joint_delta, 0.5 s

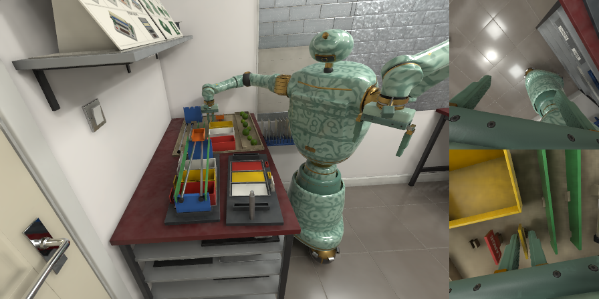R joints 111 100 -104 91 -122 100 -93, 355 -623 42, 1 1 -100, 81 -59 0, 17. L joints 13 139 8 123 160 -84 52, 384 331 250, 1 0 -100, 0 -100 0, 110. Torso joints 236. Base. Camera 1091 498 592, -52 -70 -50, -78 62 -6

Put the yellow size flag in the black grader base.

R500501501501499502499483 B500500500
